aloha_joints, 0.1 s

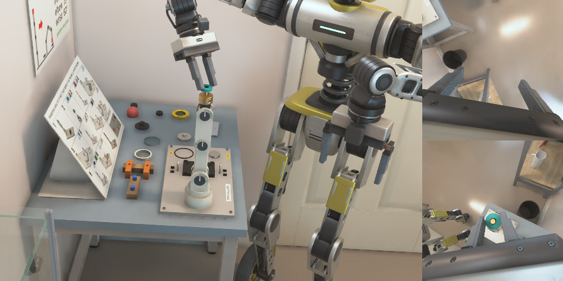R joints 124 61 -119 108 124 -57 144, 449 -183 385, 17 53 -83, 95 -30 1, 31. L joints 89 38 -74 77 -94 105 -142, 528 235 353, 0 0 -100, 0 100 0, 110. Torso joints 455. Base. Camera 1469 452 936, -74 -44 -51, -55 83 8
[1.555, 0.666, -1.297, 1.341, -1.645, 1.825, -2.478, 1.00, 2.168, 1.064, -2.085, 1.888, 2.173, -1.000, 2.511, 0.28, 0.455, 0.000, 0.000, 0.000]

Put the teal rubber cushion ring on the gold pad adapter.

[1.555, 0.664, -1.297, 1.336, -1.645, 1.825, -2.480, 1.00, 2.155, 1.061, -2.089, 1.887, 2.166, -0.990, 2.508, 0.17, 0.455, 0.000, 0.000, 0.000]
